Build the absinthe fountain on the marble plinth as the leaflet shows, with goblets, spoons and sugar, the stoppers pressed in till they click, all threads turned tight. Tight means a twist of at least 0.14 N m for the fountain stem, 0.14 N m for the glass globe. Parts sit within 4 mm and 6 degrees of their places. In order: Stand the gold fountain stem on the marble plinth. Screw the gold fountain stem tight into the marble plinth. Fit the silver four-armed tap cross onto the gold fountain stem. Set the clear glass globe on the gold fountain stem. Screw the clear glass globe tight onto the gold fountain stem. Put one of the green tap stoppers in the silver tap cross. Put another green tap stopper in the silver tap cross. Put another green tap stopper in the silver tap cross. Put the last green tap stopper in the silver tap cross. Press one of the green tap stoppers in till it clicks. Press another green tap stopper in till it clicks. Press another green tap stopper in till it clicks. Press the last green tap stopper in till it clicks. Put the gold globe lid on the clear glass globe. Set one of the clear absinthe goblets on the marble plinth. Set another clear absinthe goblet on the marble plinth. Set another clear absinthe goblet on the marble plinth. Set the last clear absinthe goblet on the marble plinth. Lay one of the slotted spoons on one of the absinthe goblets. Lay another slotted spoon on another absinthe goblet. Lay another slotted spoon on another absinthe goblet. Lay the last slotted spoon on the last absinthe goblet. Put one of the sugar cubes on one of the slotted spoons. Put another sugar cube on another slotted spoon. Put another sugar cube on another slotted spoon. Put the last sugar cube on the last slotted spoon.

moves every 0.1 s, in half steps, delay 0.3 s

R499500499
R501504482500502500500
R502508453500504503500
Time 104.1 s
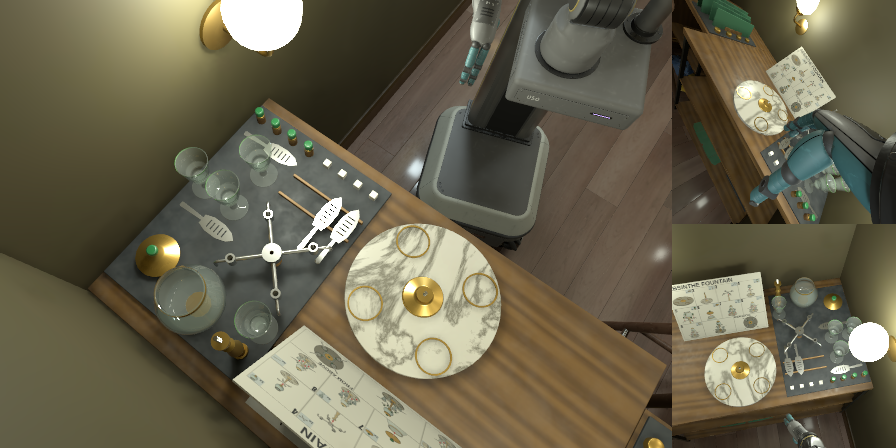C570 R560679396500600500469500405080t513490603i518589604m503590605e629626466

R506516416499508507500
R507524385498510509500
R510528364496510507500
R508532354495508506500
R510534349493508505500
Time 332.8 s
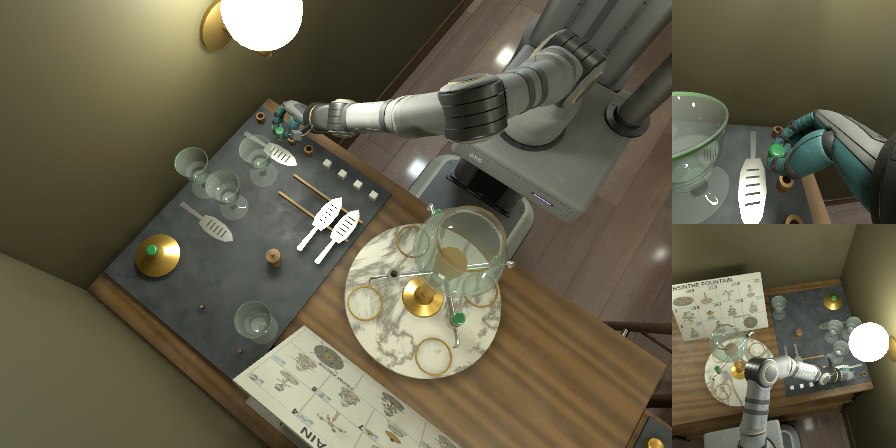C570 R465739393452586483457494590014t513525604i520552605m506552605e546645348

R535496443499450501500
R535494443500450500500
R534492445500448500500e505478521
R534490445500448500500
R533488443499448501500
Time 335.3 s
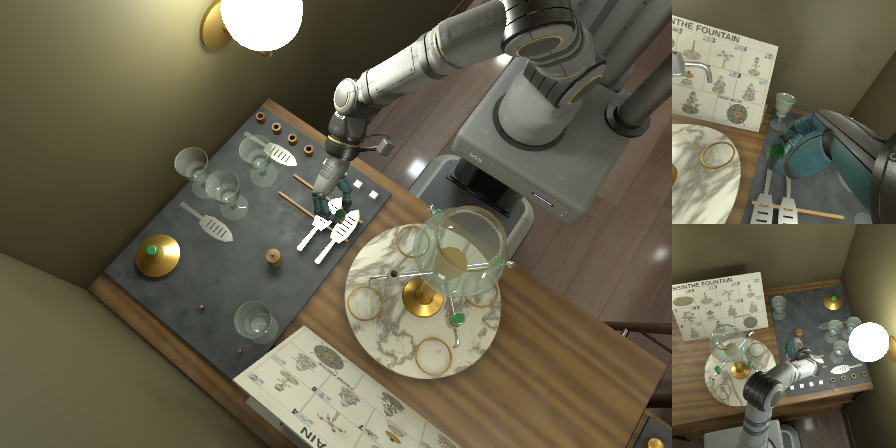C570 R498710332528586458421495439014t514525604i520552605m506551605e560618364

R536424425503448500500
R540426420504450498500
R544430419503450497500
R548436417501450499500
R550444421501452499500
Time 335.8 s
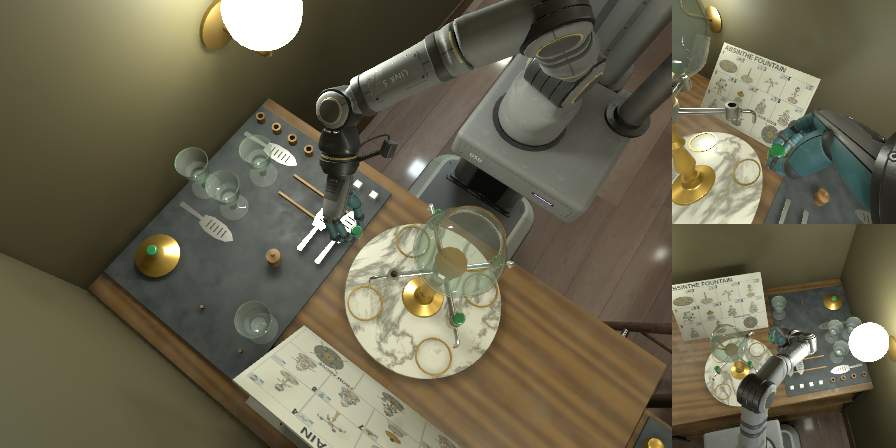C570 R505697319540587470444497417014t514525604i520552605m506551605e564616362

R545456430501460499500
R536470446501468499500
R524482465
R513490482499490499500
R505494491499496499500
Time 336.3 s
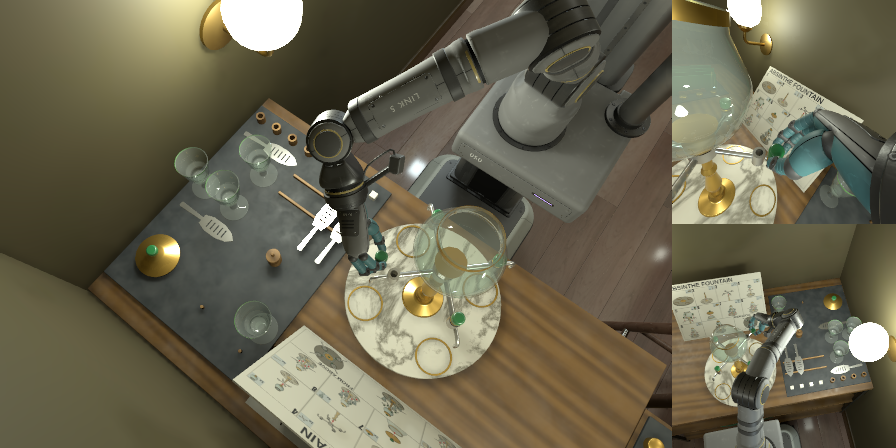C570 R515683302549587489478500402014t514525604i520552605m506551605e564618358

hold
hold
R500500500
hold
hold
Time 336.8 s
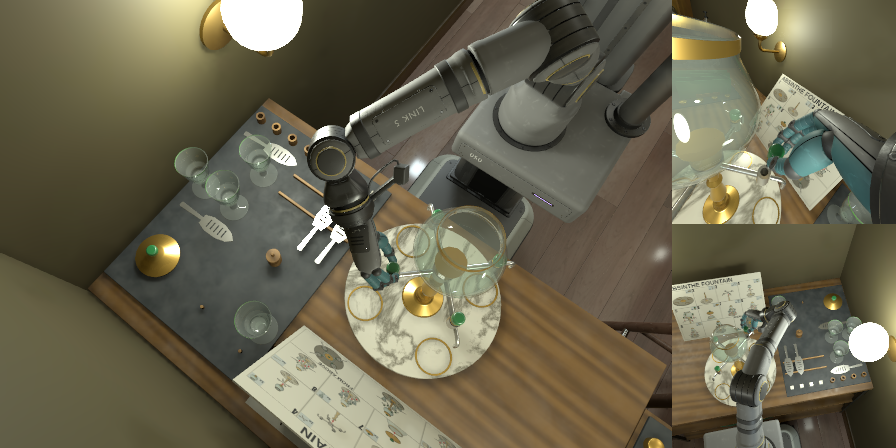C570 R518680298550586493487500401014t514525604i520552605m506551605e564619356

hold
R501502501
R503504503
R507508507
R509512511501500501500
R509512511
R507510507
R504508504
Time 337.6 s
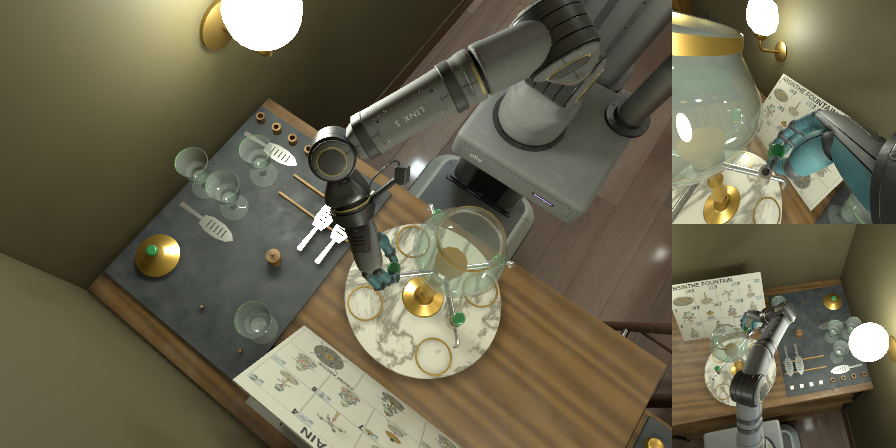C570 R518681298550586493487499401014t514525604i520552605m506551605e564619356

R503508500
R500508497
R500510494
R500510497
R499510499
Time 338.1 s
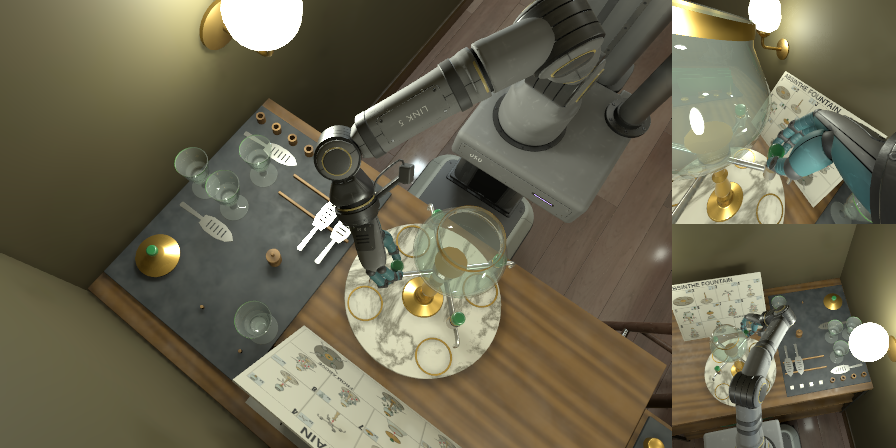C570 R520683299550587494487500401014t514525604i520552605m506551605e565618356

hold
R499506501
hold
hold
R500496500
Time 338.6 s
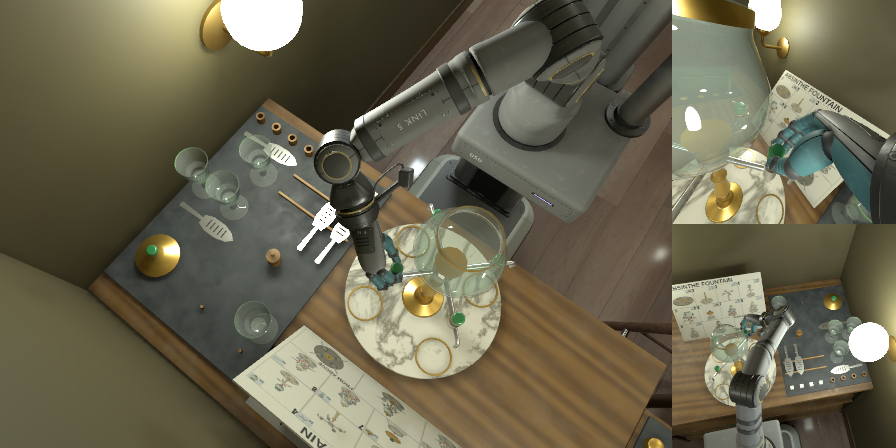C570 R520685299550587494487500401014t514525604i520552605m506551605e565618356

R501488501
R501486501
R499486501
hold
hold
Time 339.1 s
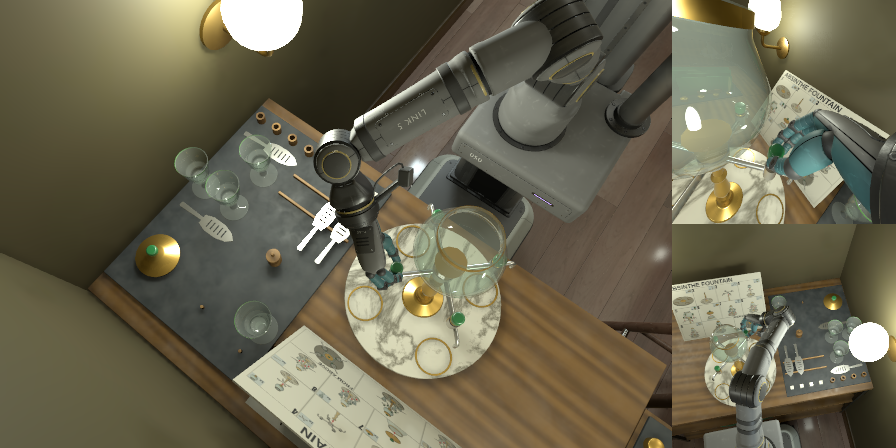C570 R520685299550587494487500401014t514525604i520552605m506551605e565618356

hold
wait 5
R500500503
R500500503499500499500
R500502503
R499504501
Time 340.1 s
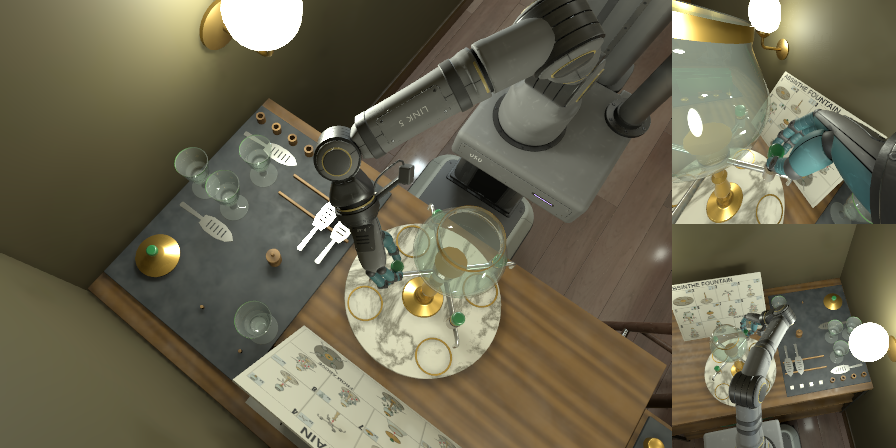C570 R520683299550587494487500401014t514525604i520552605m506551605e565618356

R499506499
R500508497
R498508496
R500510497
R499510499
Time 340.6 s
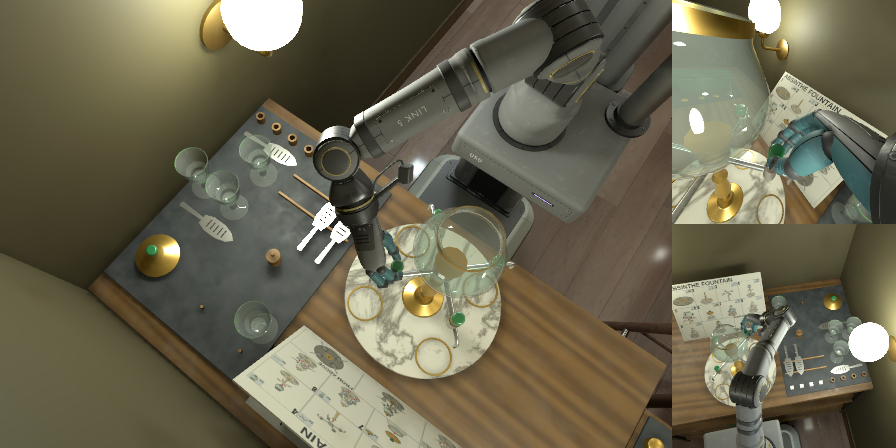C570 R520683299550586493487500401014t514525604i520552605m506551605e565618356

hold
R500504500
hold
hold
hold
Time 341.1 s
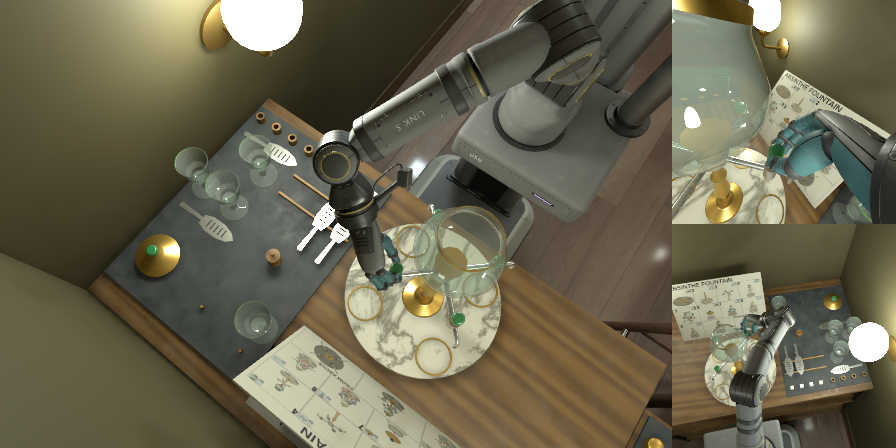C570 R520685299550586493487500401014t514525604i520552605m506551605e565619356

R500512500t501516495i498491497m499494498
R500522500t500512496i498493498m500496498
R499522501t500504499i500498499m500498499
R499514501t501499500i501500500m501500500
Rt501499500i500501500m500501500
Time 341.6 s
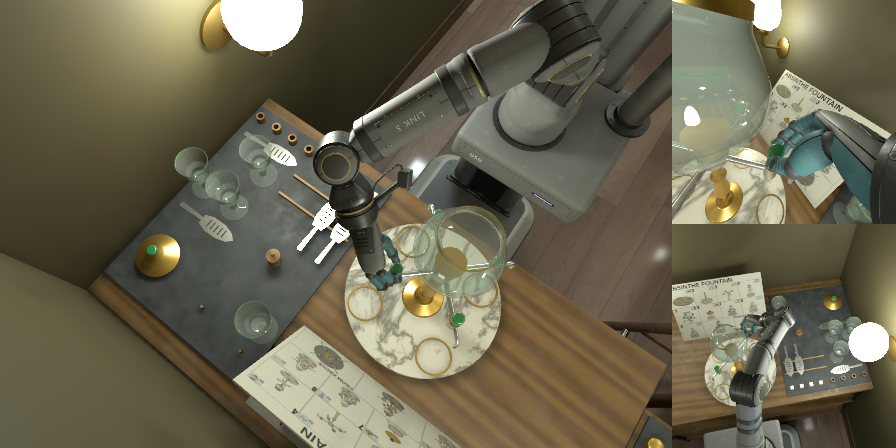C570 R520686299550586493487500401014t513525604i520552605m505551605e565619356

R500502500t501499500i500502500m500502500
Rt500498500i500503500m500503500
Rt500495500i500506500m500506500
Ri500505500
Rt499498500
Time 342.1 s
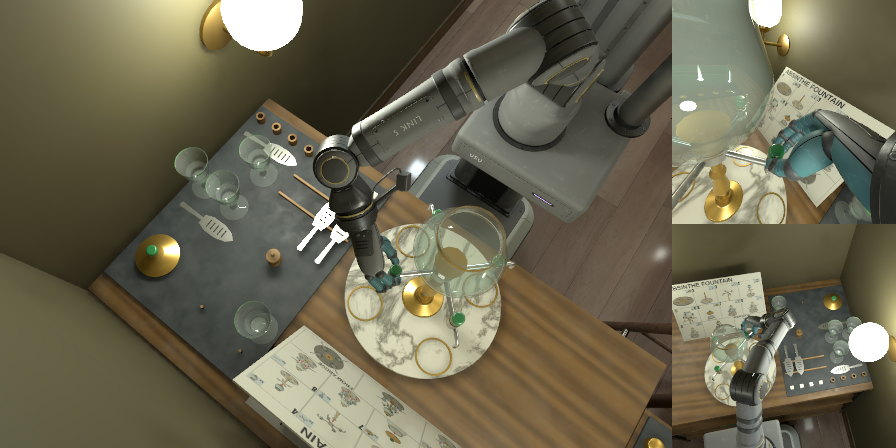C570 R520689299550586493487500401018t514523605i520554605m506553605e564619355

hold
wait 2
R487488502
R475476504
R461462505
R454456507
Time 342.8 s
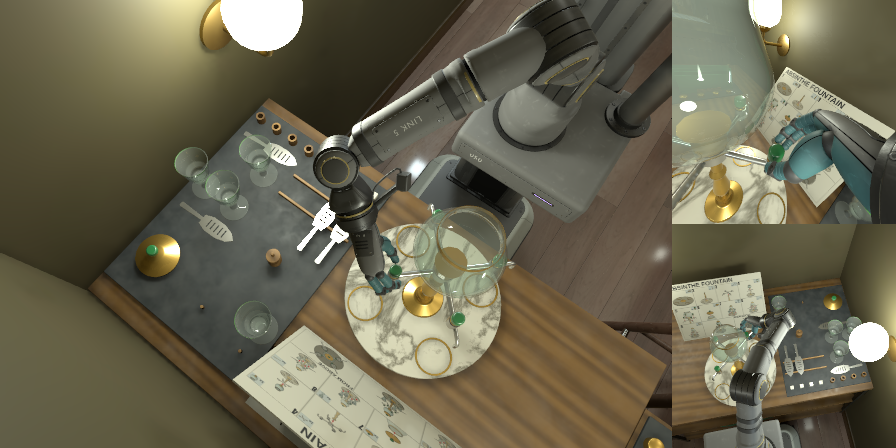C570 R520689299550586493487500401027t513519605i521559605m506559605e564619355

R455456505
R463464505
R476476503
hold
hold
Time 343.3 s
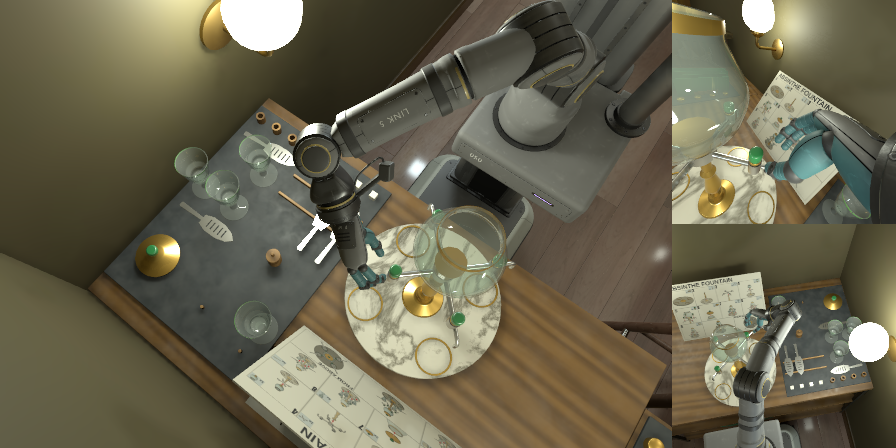C570 R513682300550586493487500401027t513519605i521559605m506559605e561622355

hold
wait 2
Rt513505500i500509501m500504501
Rt534522493i501528497m500520503
Rt542538480i502545488m499548497
Rt530550467i501548478m498559483
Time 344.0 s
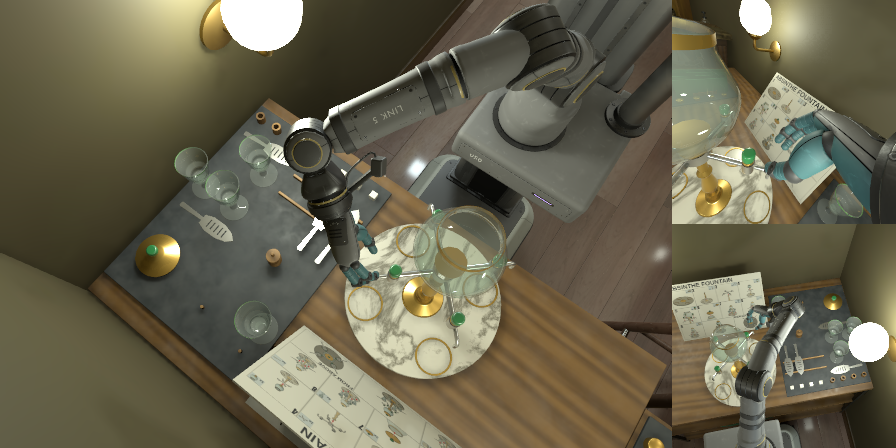C570 R510679300550586493487500401027t513519605i521559605m506559605e559623355

Rt501551462i501534479m498544481
Rt491534474m498524483
Rt490516487i500503497m499505495
Rt495503499i497490509m499496503
Rt497489508i492466522m499463517
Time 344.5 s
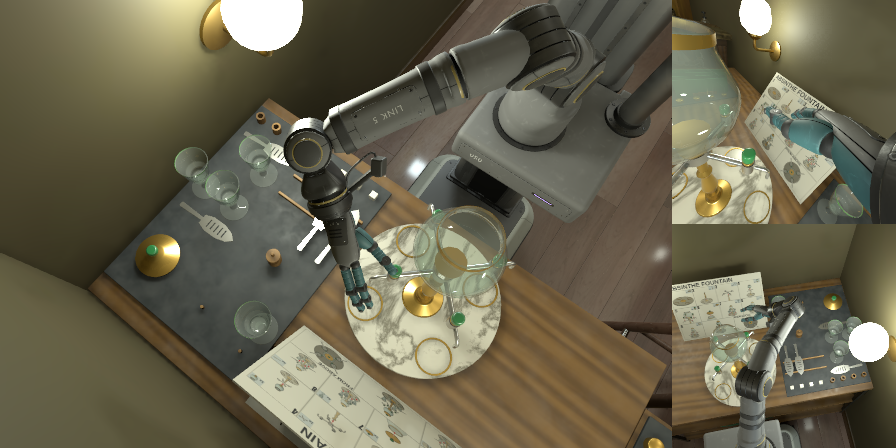C570 R510679300550586493487500401034t559570575i522614588m505619595e559623355

Rt491476511i492441522m500426503
Rt482466507i496435511m502422472
Rt474463497i499457502m502450457
Rt480474495
Rt488484496
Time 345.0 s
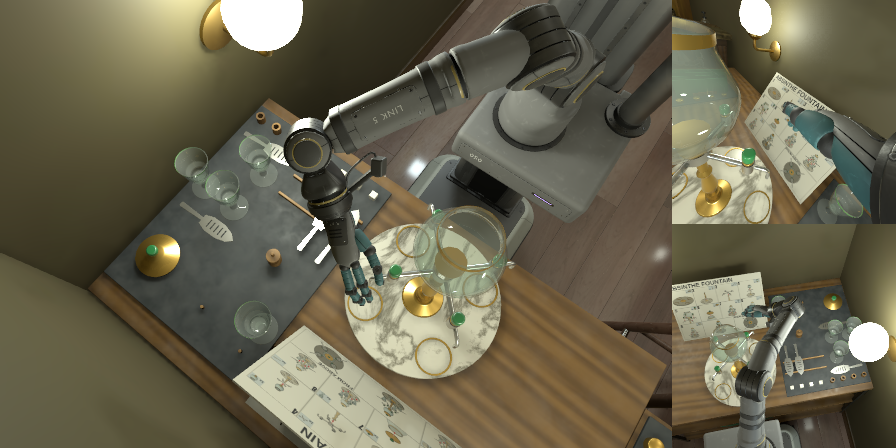C570 R510679300550586493487500401000t545576571i515588604m503586606e559623355

Rt494493498i500497499
Rt497498498i500496499
R506496503496500507500t499498499i500497499
R514494502491502513500t499499499
R523492505485506522500t499499500i500499500
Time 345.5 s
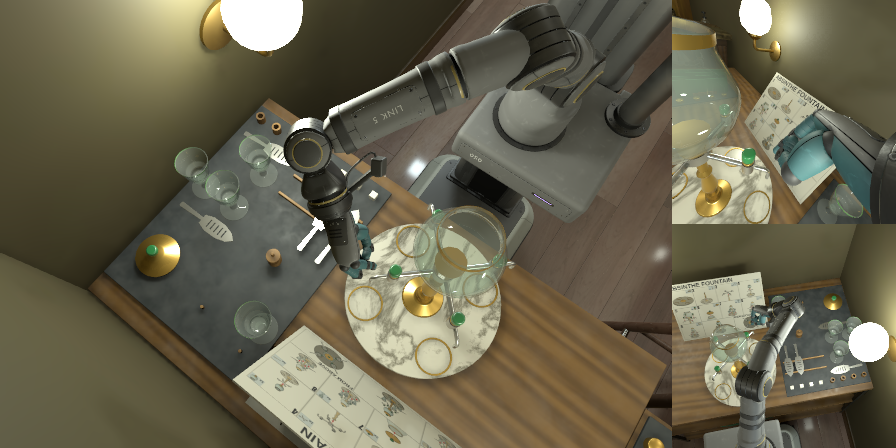C570 R510679300550586493487500401000t520539569i514545606m505537563e559623355

R529492504483508528500
R529496504479508532500
R526502502478508534500
R518510501478506534500
R511514499479506532500
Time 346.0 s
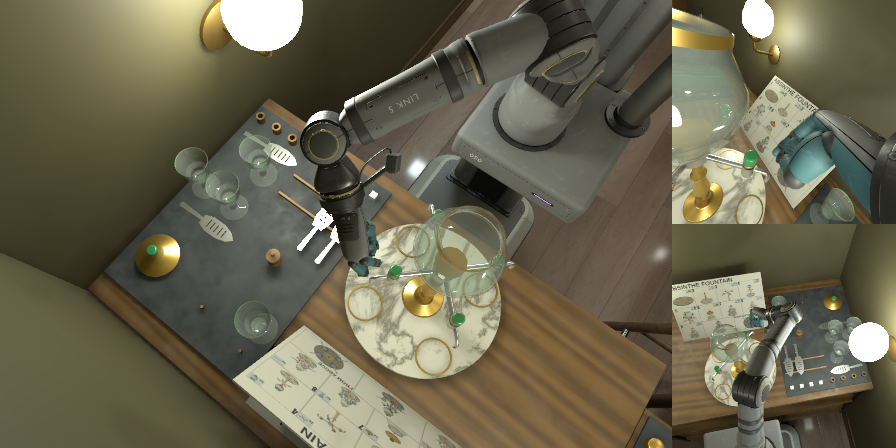C570 R513678300541590486485492401000t518537567i514541605m505536563e565617358

R504516498481504526500
R497514497485504519500
R494510497492502512500
hold
R499502499497500503500
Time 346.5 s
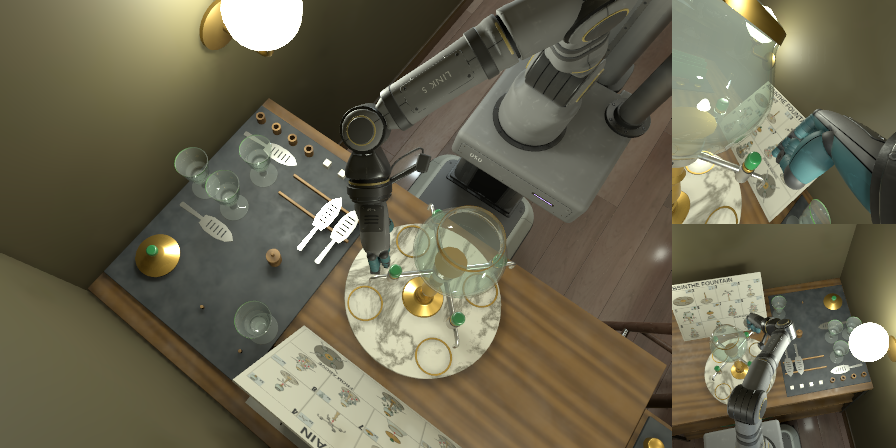C570 R516680300519594471485473405000t517537567i515540604m505536563e573611365

hold
hold
hold
hold
hold
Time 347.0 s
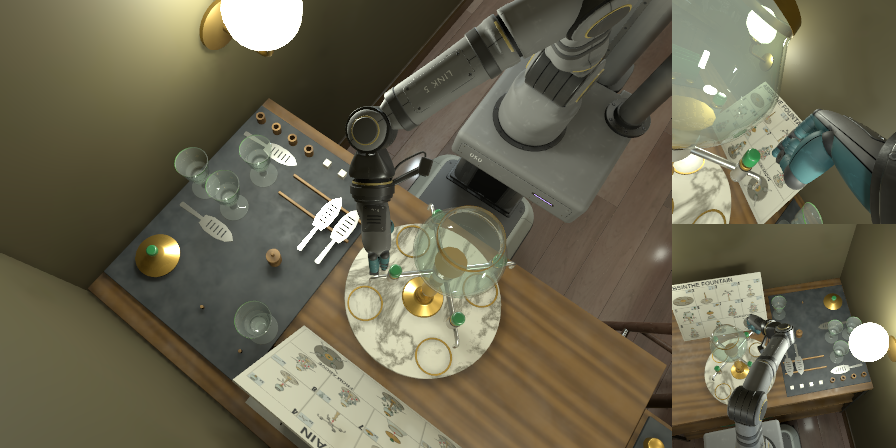C570 R515682299513593467486469406000t517537567i515540604m505536563e574610365

hold
R518504501
R534512501
R536520503
R526526502
R513528501
R504528498
R501524499
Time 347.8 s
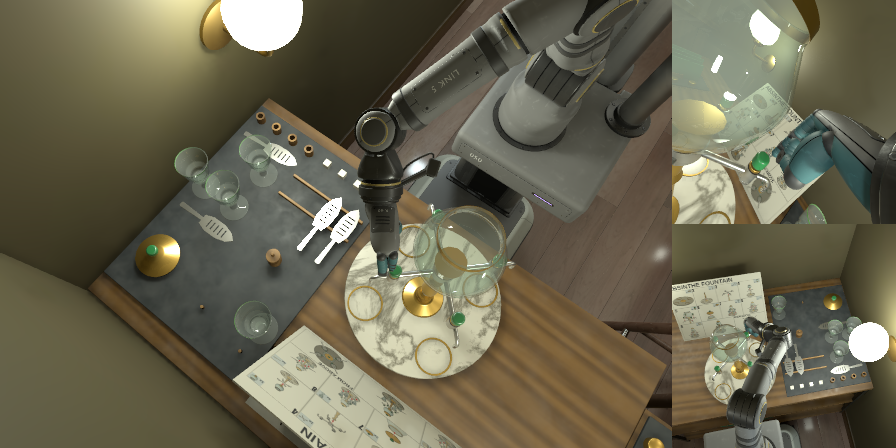C570 R519683299513593467486468406000t517537567i515540604m505536563e575609367

R501528499
hold
hold
R501524496i500501500
R501524496504500498500i500499500
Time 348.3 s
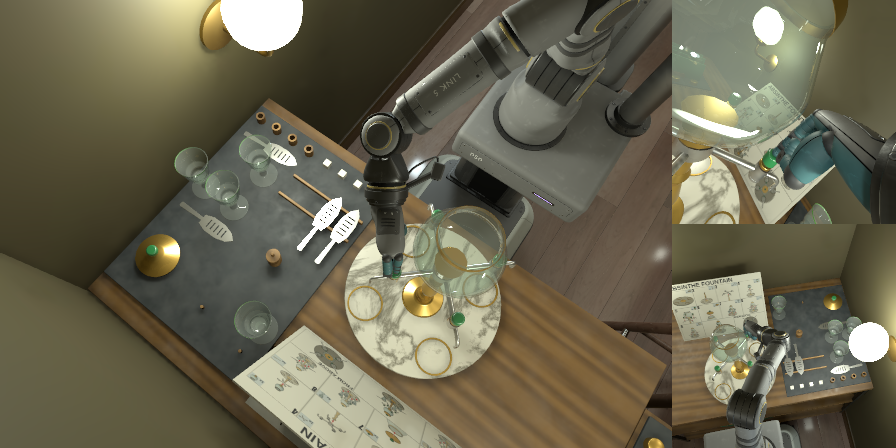C570 R520686299513593466486467406000t517537567i514541605m505536563e575609366

hold
hold
R503530494
R504536493
R505536491
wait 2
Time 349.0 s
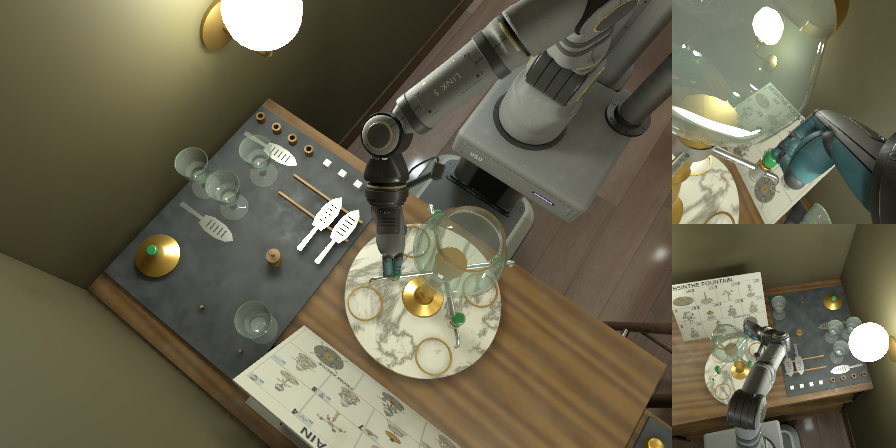C570 R520686299513593465486467407000t517537567i514541605m505536563e575610366

hold
Ri501496499
hold
R503522497i501495498
R501502499i501494498
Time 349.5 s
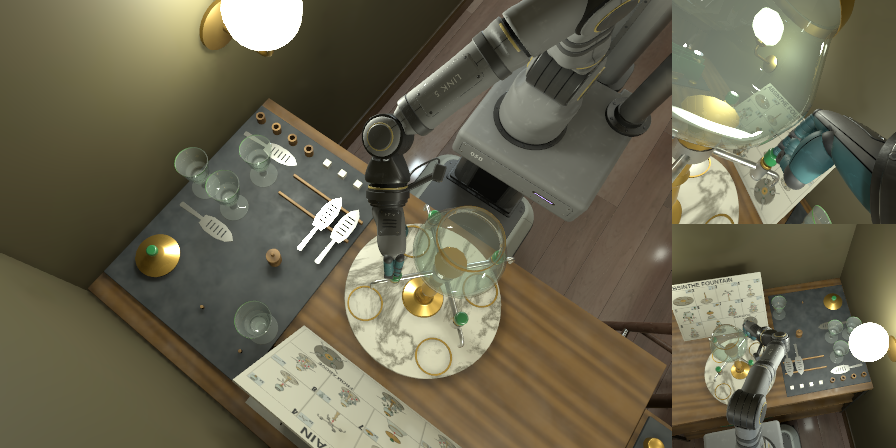C570 R521686299512593465486466407000t517537567i514543606m505536563e575610366

R487480499i501493497
R457464499504504498500i501491497
R440454516500512500500i501492497
R440460540497524503500i500499500
R446476559494534503500i500502501
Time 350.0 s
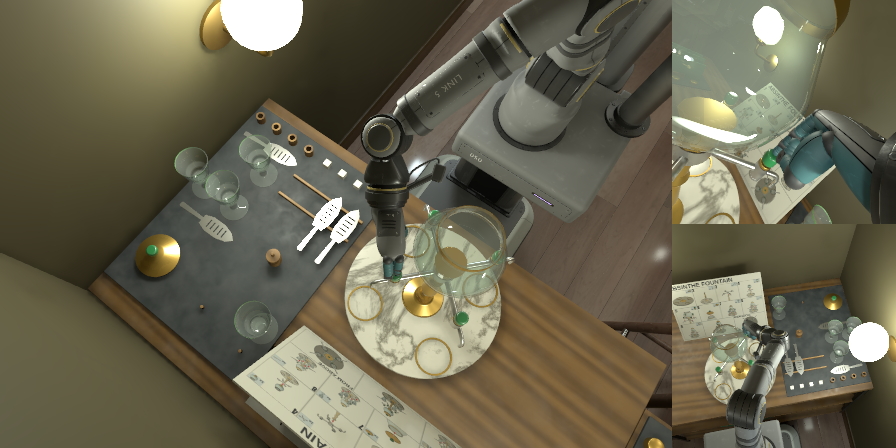C570 R520685299513593466486468406000t517537567i515540604m505536563e576610366

R445488569494542503500
R444498568494544500500i499503501
R441502560496542499500
R447506546497538500500
R459506533499532501500
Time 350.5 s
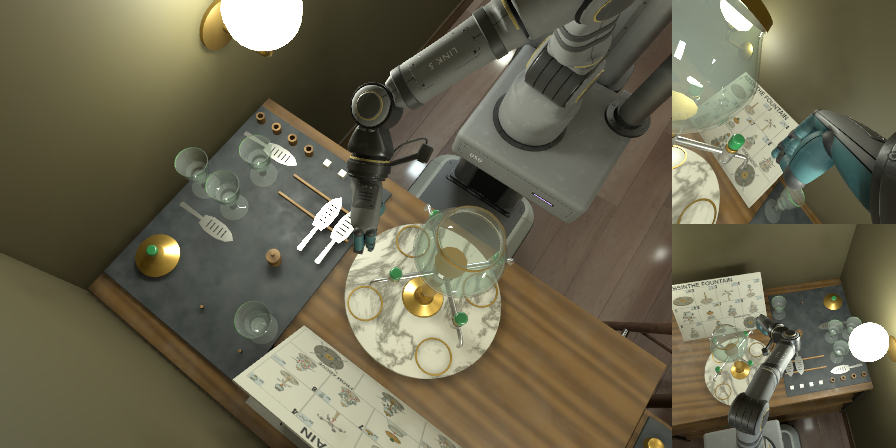C570 R508679308505593462468466412000t517537567i515538604m505536563e577608370

R473506521499522501500
hold
hold
hold
hold
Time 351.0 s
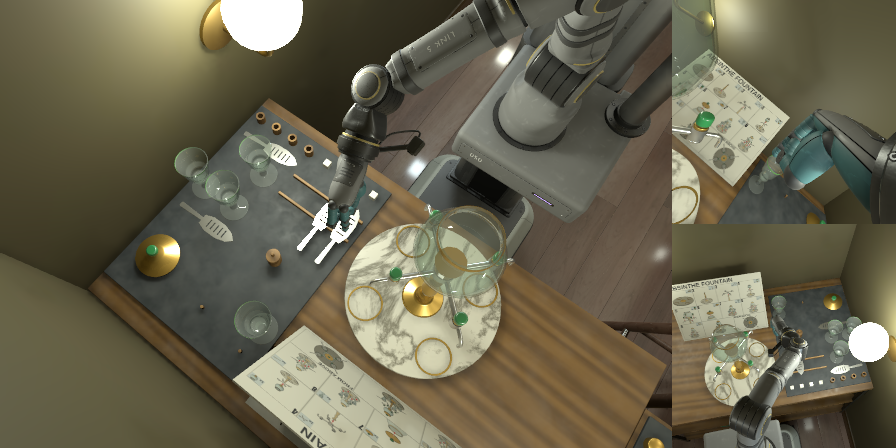C570 R500680316496592460449464422000t517537567i514540605m505536563e577607372

hold
B497502500
B489509500
B477518499
B466526499
B458531499
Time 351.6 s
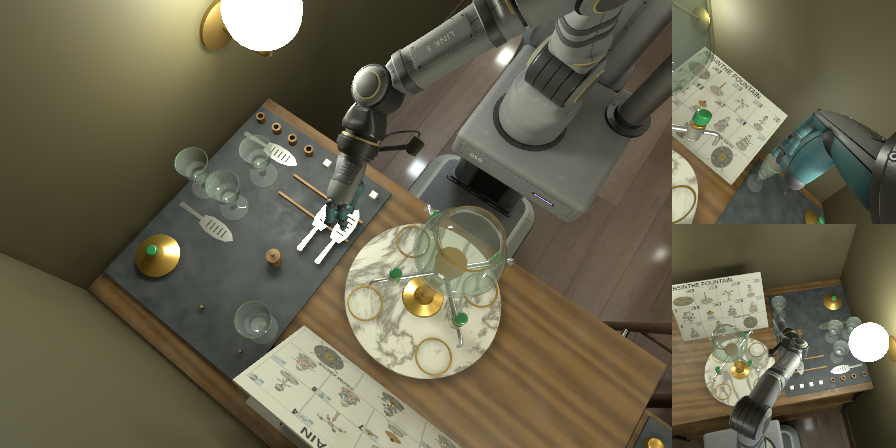C570 R500680316496592460448464422000t517537567i514540605m505536563e578607373

B454534499
B454535499
B458532499
B465527499
B475519500
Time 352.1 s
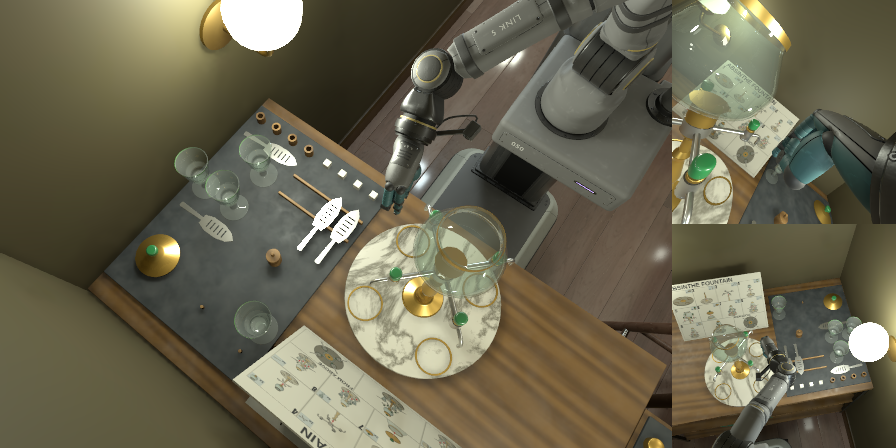C570 R521680323495592460448464423000t517537567i514540605m505536563e600607379

B487510500
hold
R493504499
hold
hold
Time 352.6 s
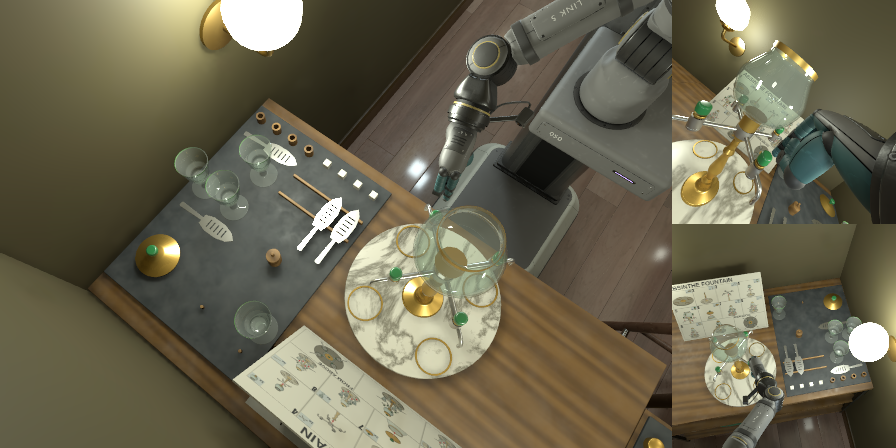C570 R542680329495592460448464423000t517537567i514540605m505536563e620607385

hold
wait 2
R496502502499506501500
R490506505499512504500
R490508505499514504500
R492508506499512504500
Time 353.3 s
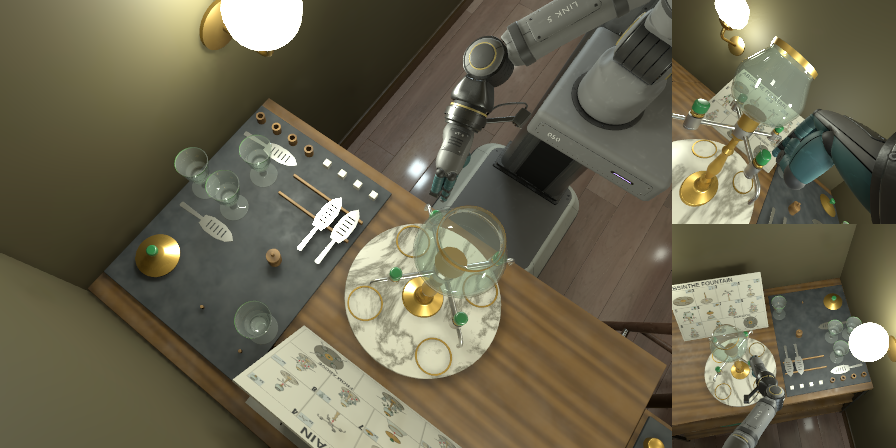C570 R541680328495592460448464423000t517537567i514540605m505536563e620607385

R496506504499508504500
R497504503500506503500
hold
hold
hold
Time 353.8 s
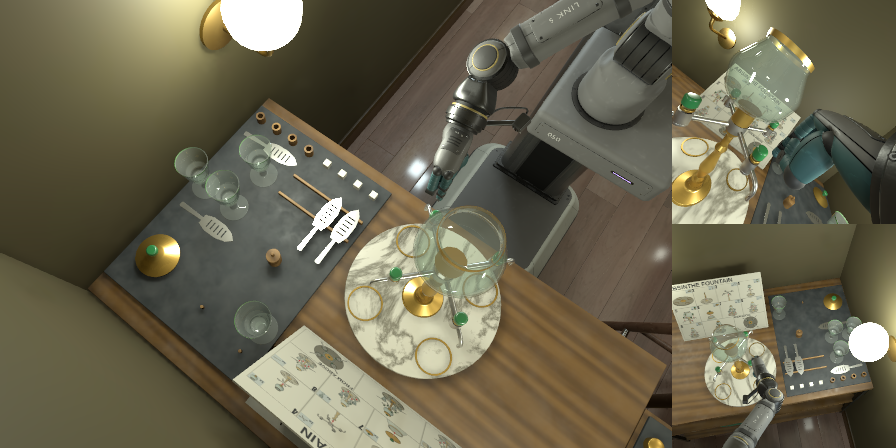C570 R540681329490591460443462427000t517537567i514540605m505536563e620607385

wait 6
R497502500
hold
hold
R499500499
hold
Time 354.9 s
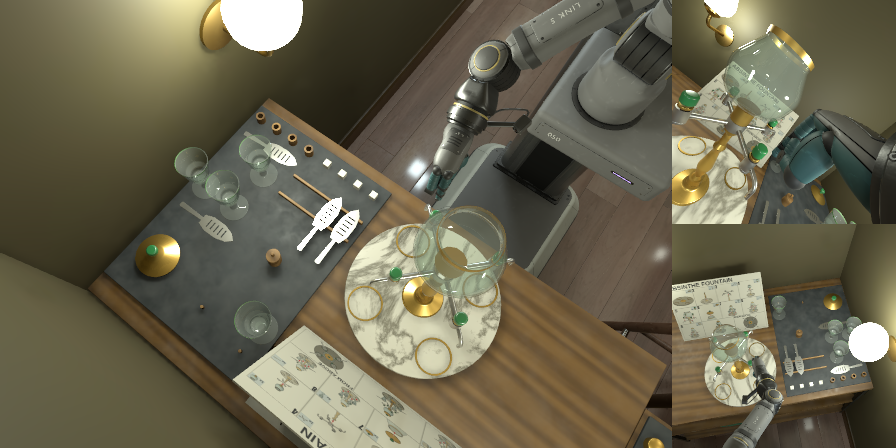C570 R539682330489591460443461428000t517537567i514540605m505536563e621607385

hold
R499504480
R498512463
R498520460
R497528473
R498528487
R498528493
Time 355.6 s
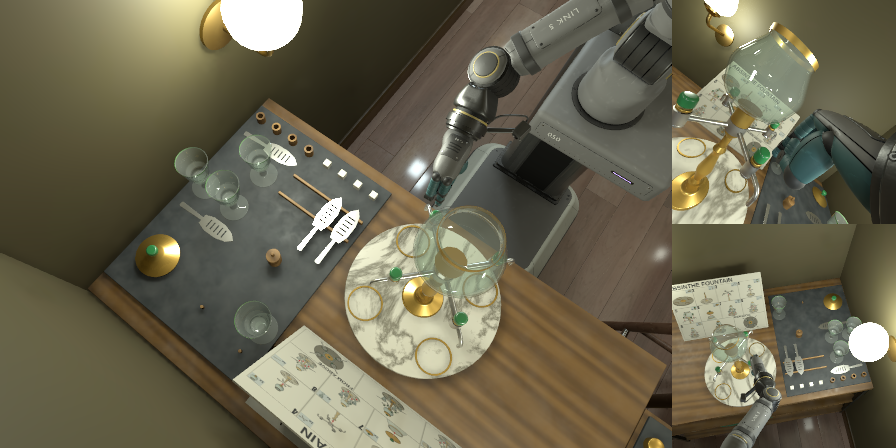C570 R539683326489591460443461428000t517537567i514540605m505536563e620607384

R500526494
R500528494
R500528494
hold
hold
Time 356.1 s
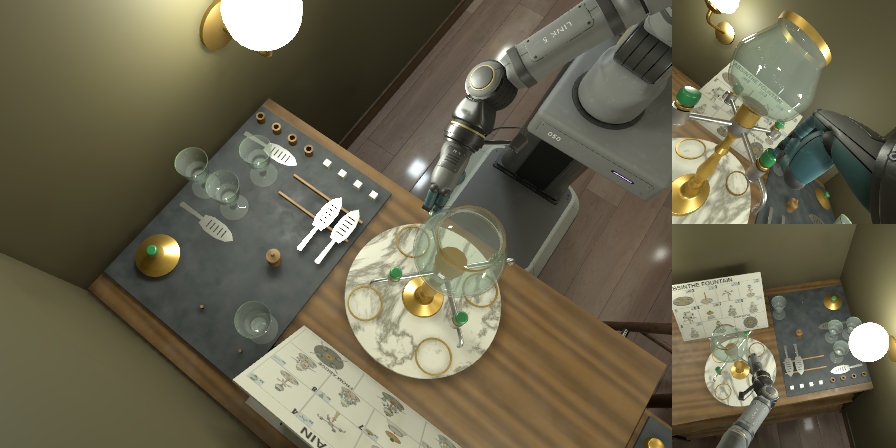C570 R539686324488591459443460428000t517537567i514541605m505536563e617609381

hold
R495532493
R494536492
hold
hold
R498536493i500501500
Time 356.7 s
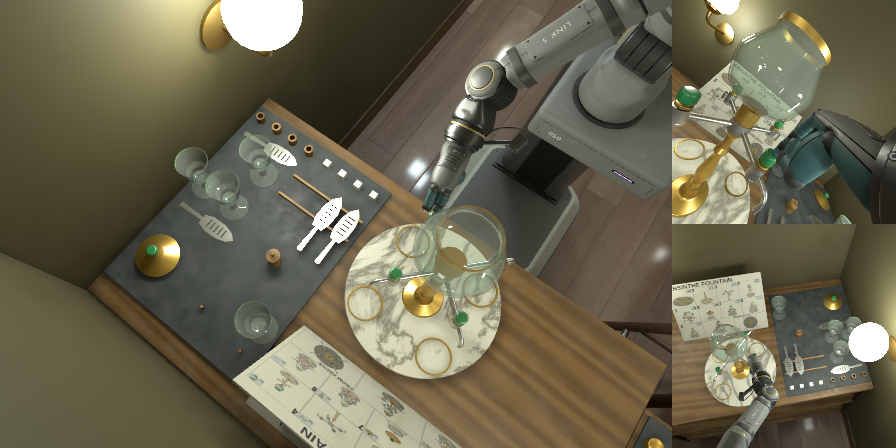C570 R539686324487590459443459429000t517537567i514540605m505536563e617609381

hold
Ri500499500
hold
R498526496i500501500
R497508497
R495490506
R491474524
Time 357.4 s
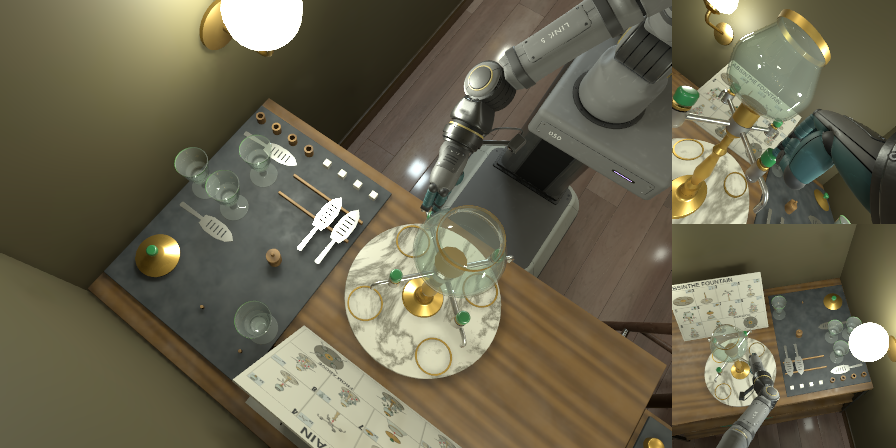C570 R538686324487590459443459429000t517537567i514541605m505536563e616609380

R491464540i500501500
R491464549i500501500
R493476540i500501500
Ri499500500
Ri499500500
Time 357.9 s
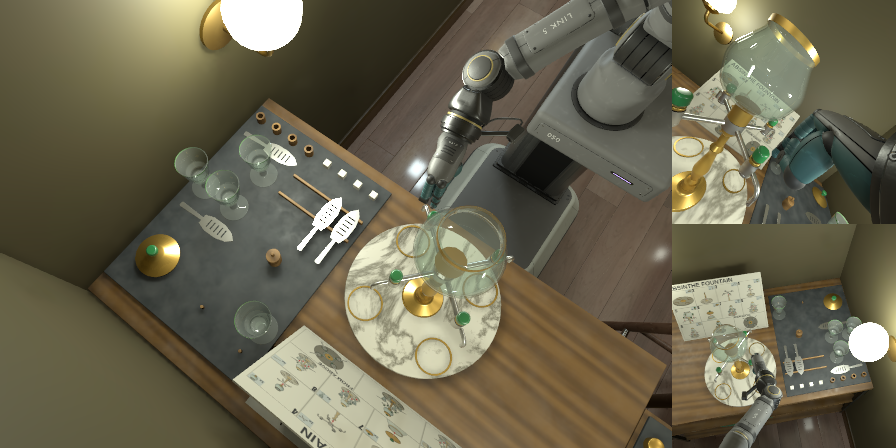C570 R537683328488591460443461428000t517537567i515539604m505536563e618608383

Ri500501501
Ri500502501
hold
R500500500500502500500
R499498501500508503500
R499496504500518508500
R497492506502528513500
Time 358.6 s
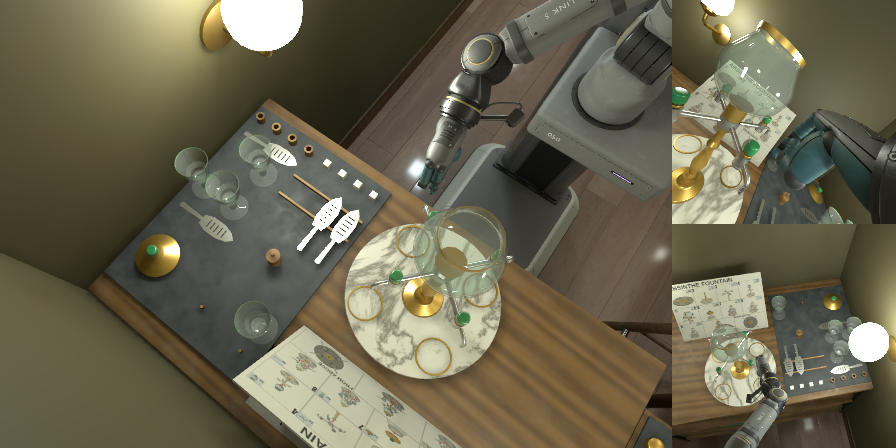C570 R536680332488591460443461428000t517537567i515540605m505536563e619607385

R498488509502536515500
R500486508504542517500
R503486508505544515500
R506488508506542511500
R507492504505536507500
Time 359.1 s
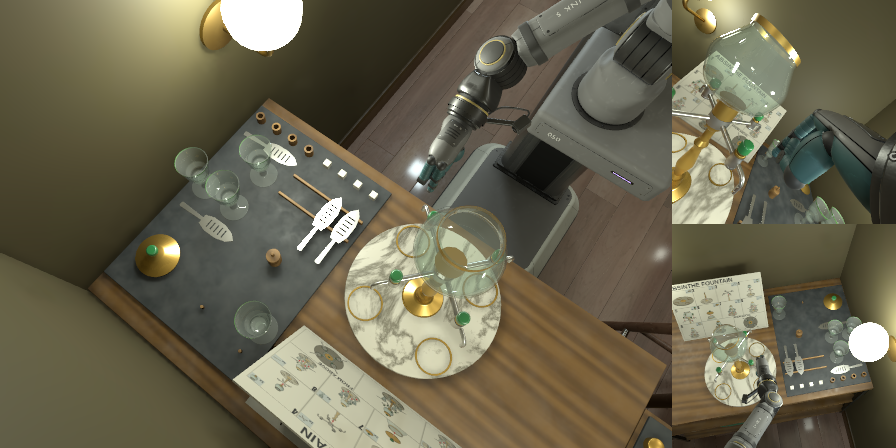C570 R536679333478590463436458436000t517537567i515540605m505536563e624606388

R509492502504532504500
R510492498503532503500
R513490498503532503500
R515492498503534503500
R521490495501538501500
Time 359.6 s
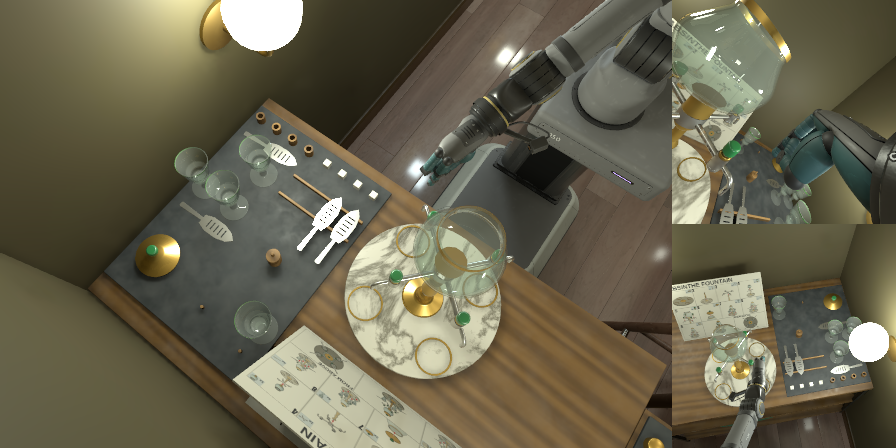C570 R536676334461588474425453454000t517537567i515540605m505536563e630605392

R529490491500544497500
R545494484495548493500
R557500479491548489500
R572508468487548488500
R583514456484546488500
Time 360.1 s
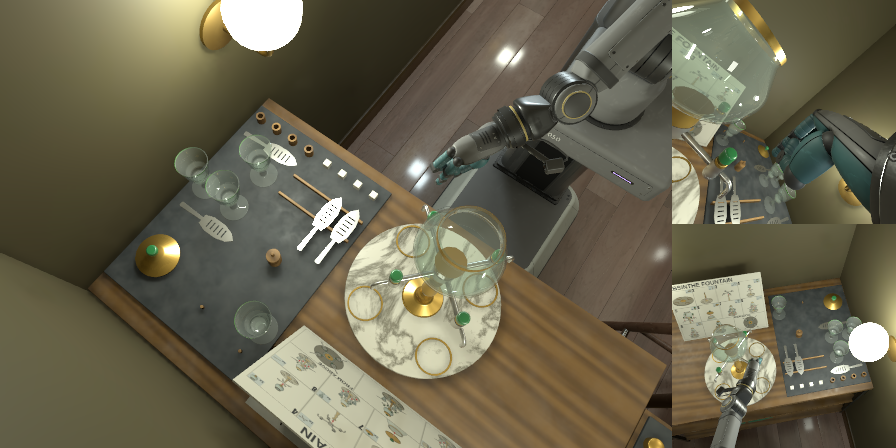C570 R539673333454587484417451473000t517537567i515540605m505536563e633604393

R591522442484546488500
R594528426485546492500
R591534412490546493500
R582536404496544496500
R566532412501538496500
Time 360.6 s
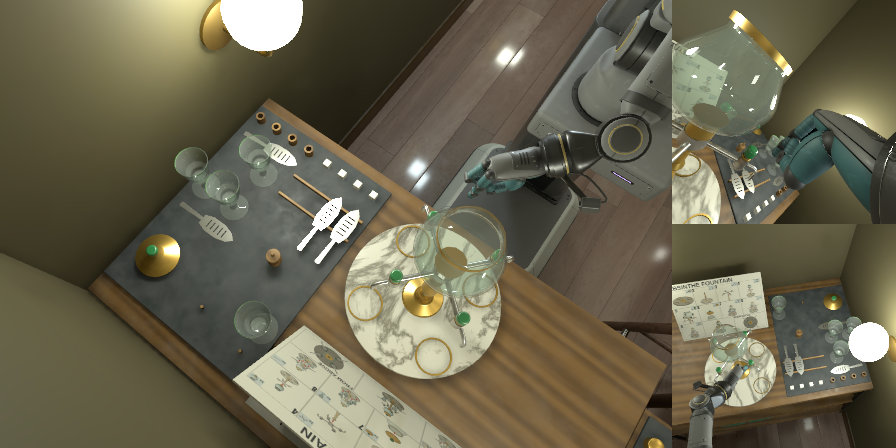C570 R553674326456589491410457506000t517537567i515540605m505536563e633605389

R547524427503530497500
R529516453
R514508472501510499500
hold
hold
